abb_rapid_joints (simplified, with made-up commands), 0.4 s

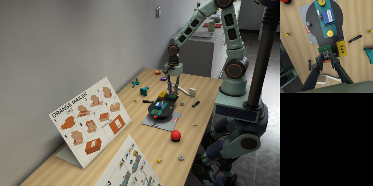R joints 5 12 14 132 -5 36 -77, 366 47 115, 0 0 -100, 100 -1 0, 23. Torso joints 287. Base. Camera -34 1288 865, 39 -77 -50, -90 -43 -4
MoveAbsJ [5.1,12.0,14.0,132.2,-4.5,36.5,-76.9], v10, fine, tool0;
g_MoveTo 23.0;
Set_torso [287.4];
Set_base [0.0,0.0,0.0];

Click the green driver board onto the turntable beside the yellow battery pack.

MoveAbsJ [5.0,13.0,13.7,132.3,-5.0,35.3,-76.7], v20, fine, tool0;
g_MoveTo 0.3;
